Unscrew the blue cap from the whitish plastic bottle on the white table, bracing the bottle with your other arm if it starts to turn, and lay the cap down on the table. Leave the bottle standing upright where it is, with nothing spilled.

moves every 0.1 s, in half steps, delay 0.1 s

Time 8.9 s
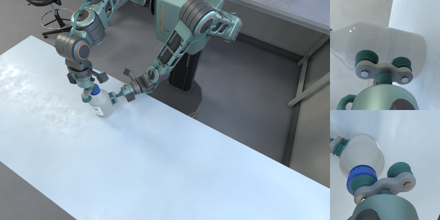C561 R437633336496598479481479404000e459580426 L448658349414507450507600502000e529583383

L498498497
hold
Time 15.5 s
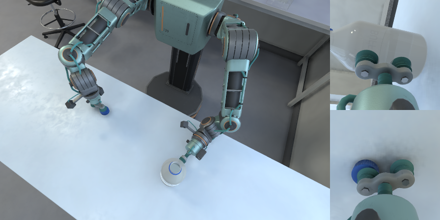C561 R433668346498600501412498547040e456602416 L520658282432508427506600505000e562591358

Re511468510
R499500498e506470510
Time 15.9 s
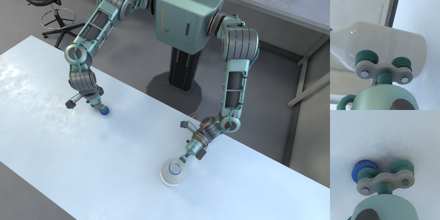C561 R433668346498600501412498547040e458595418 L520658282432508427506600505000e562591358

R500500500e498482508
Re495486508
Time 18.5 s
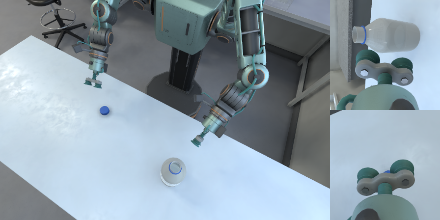C561 R434638352477562425410515540040e468556448 L531634294442553438536585539040e559560385

L500500500
hold
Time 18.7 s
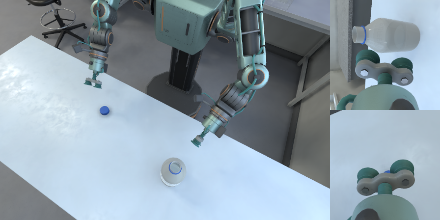C561 R434638352477562425410515540040e468556448 L531634294442553438536585539040e559560385

hold
hold
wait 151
done
